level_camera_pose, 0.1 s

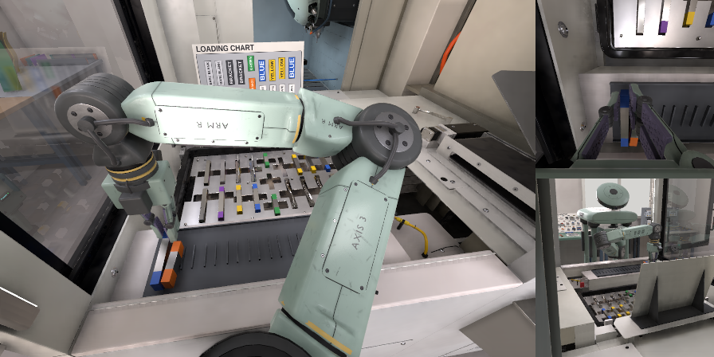R -201 354 254, 0 100 0, 99 0 13, 14. Base. Head -8 41. Camera 541, 0 66 75, 100 0 0
R450589313500600500599500513014 B500500500 E500500

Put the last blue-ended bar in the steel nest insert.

R450586313500600500599500514000
